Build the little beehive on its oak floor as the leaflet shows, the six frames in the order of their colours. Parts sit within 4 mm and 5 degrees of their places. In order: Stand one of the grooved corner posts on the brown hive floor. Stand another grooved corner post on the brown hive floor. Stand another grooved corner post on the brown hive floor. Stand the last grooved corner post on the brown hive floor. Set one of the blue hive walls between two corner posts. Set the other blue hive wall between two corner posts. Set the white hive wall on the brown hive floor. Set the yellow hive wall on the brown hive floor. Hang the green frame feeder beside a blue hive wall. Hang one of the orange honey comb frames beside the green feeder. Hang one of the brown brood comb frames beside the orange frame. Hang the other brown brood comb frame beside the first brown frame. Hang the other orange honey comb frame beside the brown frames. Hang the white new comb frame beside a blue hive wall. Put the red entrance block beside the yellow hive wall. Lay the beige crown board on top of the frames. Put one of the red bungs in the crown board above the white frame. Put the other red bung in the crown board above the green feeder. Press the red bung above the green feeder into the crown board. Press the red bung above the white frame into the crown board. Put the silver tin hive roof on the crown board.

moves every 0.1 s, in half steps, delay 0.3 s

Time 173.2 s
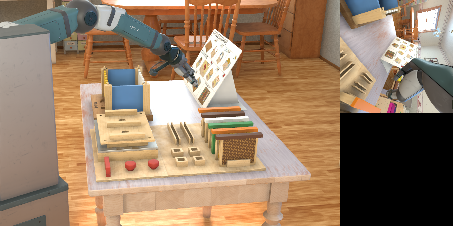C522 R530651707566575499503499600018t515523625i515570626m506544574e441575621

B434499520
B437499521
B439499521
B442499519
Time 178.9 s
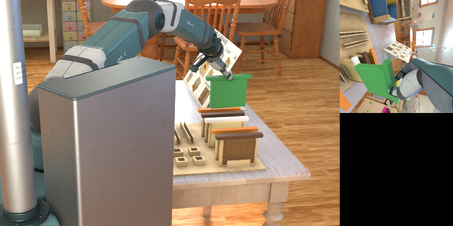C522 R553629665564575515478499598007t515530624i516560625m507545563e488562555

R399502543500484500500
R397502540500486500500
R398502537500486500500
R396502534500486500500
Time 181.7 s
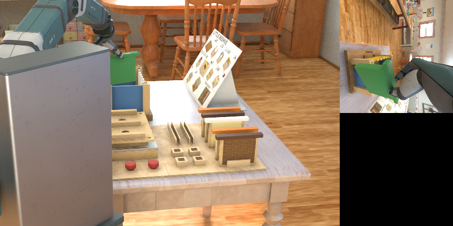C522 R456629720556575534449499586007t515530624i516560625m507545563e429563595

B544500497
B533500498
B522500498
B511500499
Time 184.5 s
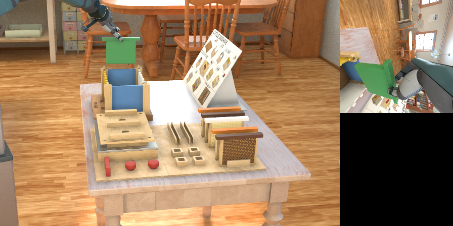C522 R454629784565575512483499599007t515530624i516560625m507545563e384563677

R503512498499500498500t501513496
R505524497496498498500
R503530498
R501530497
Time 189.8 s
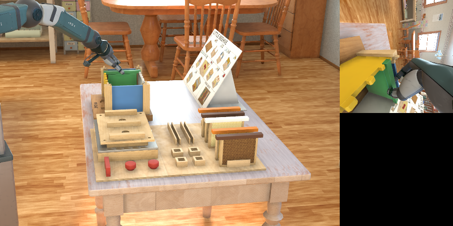C522 R455664784565575511482501598012t515528624i516565626m507545564e387585681

R515446490500502500500i499500500m500499505
R534454478501506502500
R556474464501510502500
R564494459499512503500m500500502
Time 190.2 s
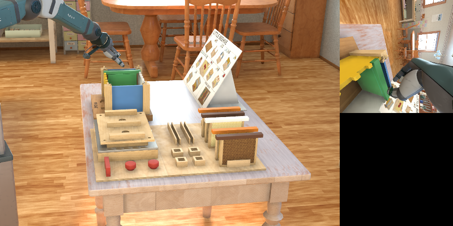C522 R455655784565575511482501598011t515528624i516566626m507543567e387579681

R545504471m500500502
R519502488500504500500m500500502
R502500496m500500502
Rm500500502
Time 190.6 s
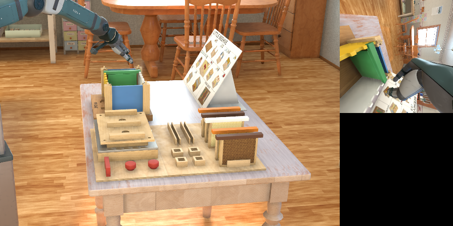C522 R466651776565576507490500599011t515528624i515566626m507543570e391576677

hold
R502500499m499501502 B499500501
B496500505
B488500511
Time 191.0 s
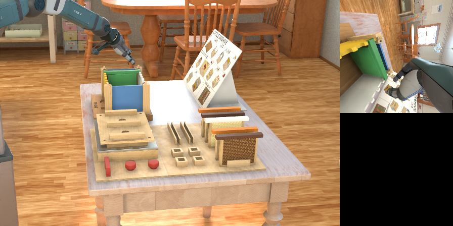C522 R467651775565576506490500600011t515528624i515566626m507543573e391576677

B479500519
B469499528
R499498498 B461499536
R497498502 B454498542
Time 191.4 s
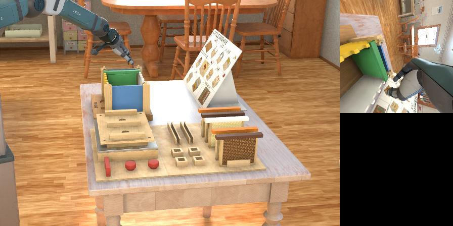C522 R465651775565576507488500599011t515528624i515566626m506544574e391576675

B448498547
R498500501500500500500 B441497552
B437497555
B433496560
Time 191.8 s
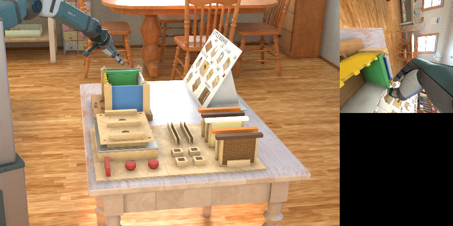C522 R453651772564576515477500597011t515528624i515566626m506544574e391576666

B430496562
B428496563
B428496563
B429495564
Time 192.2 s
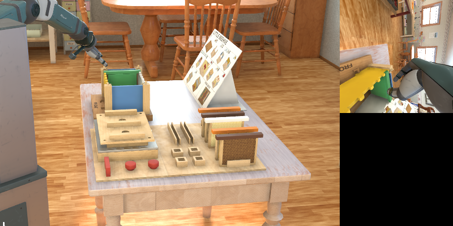C522 R436651764560576525461500592011t515528624i515566626m506544574e393576649

R497500499 B431496562
B434496557
B438497553
R499500503 B444497549
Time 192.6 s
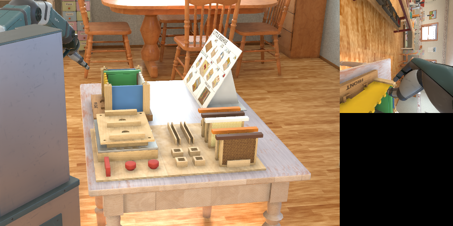C522 R418651751554576537444500583011t515528624i515566626m506544574e398576631

B450497544
B457498538
R500502500 B464498530
B473499523
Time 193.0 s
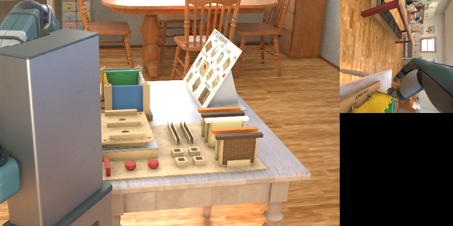C522 R407651739548576545432500573011t515528624i515566626m506544574e406576616

B482499516
R501500502 B491499507
B496499500
B497499489
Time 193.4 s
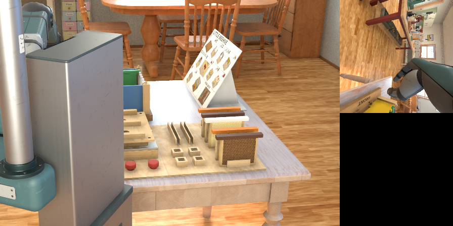C522 R402651731544576549426500567011t515528624i515566626m506544574e412576607

B495499475
R503500501 B492499461
R504500500 B489500449
B487500438
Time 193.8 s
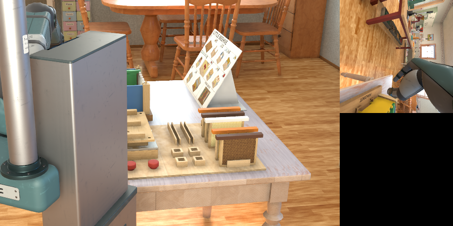C522 R407651731545576548427500568011t515528624i515566626m506544574e415576606

R502498499 B485500430
B484500424
R501500502 B483501419
R503500501 B483501416
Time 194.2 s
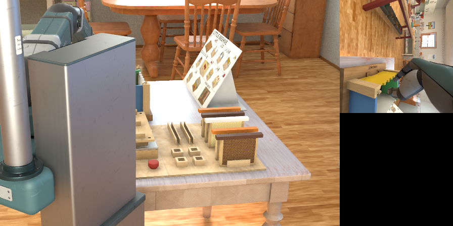C522 R445651731552576540438500579011t515528624i515566626m506544574e431576607

B483501418
B484501423
B485501429
R497500499 B487500438
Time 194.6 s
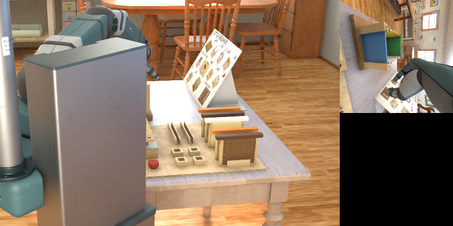C522 R499651721559576528457500590011t515528624i515566626m506544574e457576603

B489500449
B492500461
R498498501 B494500474
B497500489
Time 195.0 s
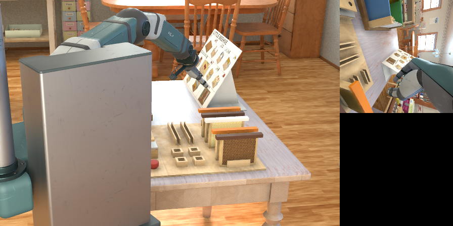C522 R541651703563576516475500597011t515528624i515566626m506544574e479576595

R497500502
hold
hold
hold
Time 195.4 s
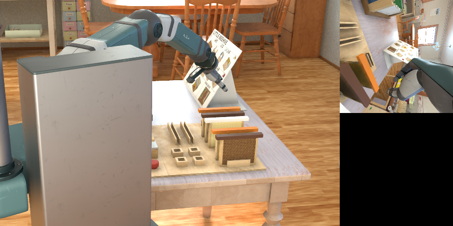C522 R555651696564576512482500598011t515528624i515566626m506544574e487576591

hold
hold
R495538503t500495500i500504500
R489576505
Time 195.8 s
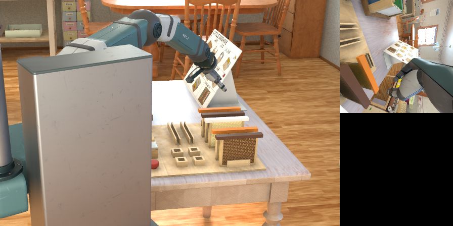C522 R554651696564576512481500598011t515528624i515566626m506544574e487576591

R489590505t500496500
R493574504500500500500
R497556502
R500544500
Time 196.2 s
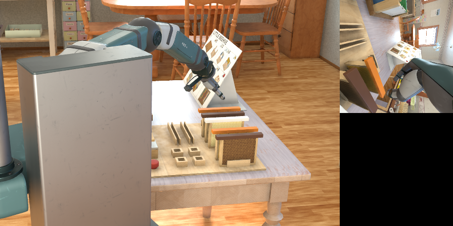C522 R552661697564576512481500598017t515524624i515569626m506544574e487582592

R500526500
hold
hold
hold
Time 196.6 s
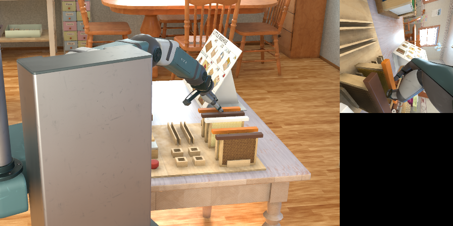C522 R552673697564576512481500598018t515524624i515569626m506544574e487593593

Rt500506500i500494500
hold
Rt500506500i500493500
Rt500505500i500493500
Rt500504500i501493500
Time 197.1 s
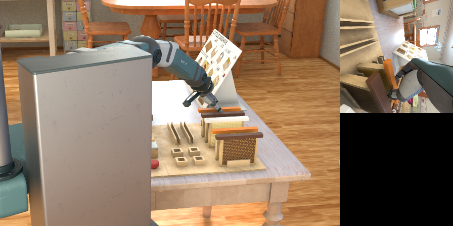C522 R552673697564576513481500598014t515526624i515567626m506544574e487594593

Rt500501500i500496499
Rt500506498i501493497m500500499
Rt501511497i502489496m501500497
Rt501513496i502489496
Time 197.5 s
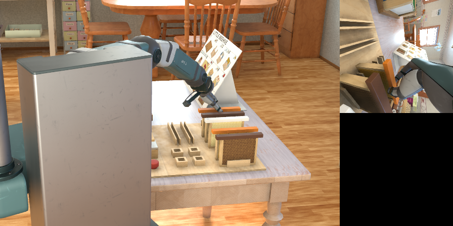C522 R552673697564576513481500598008t515530625i515562627m506544574e487594593

Rt501513496i502488496m500500497
R499496498m500500497
R499478498m500500497
R500456500m500500497
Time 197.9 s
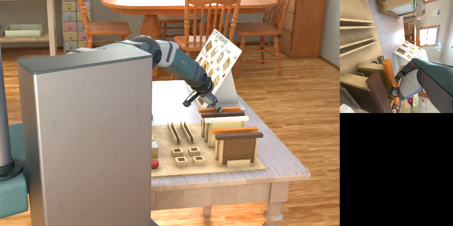C522 R552673697564576513481500598007t515531624i516561626m507544572e487594593

R500432500
R500418500m500500497
R500404500
R500396500
